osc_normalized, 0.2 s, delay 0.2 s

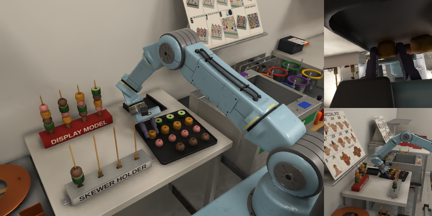R 553 87 23, -65 0 -76, 0 -100 0, 31. Base. Camera -94 481 669, 67 -47 -57, -57 -82 0

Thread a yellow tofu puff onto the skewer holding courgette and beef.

[-0.002, 0.007, 0.116, 0.000, 0.000, 0.000, 0.19, 0.000, 0.000, 0.000]
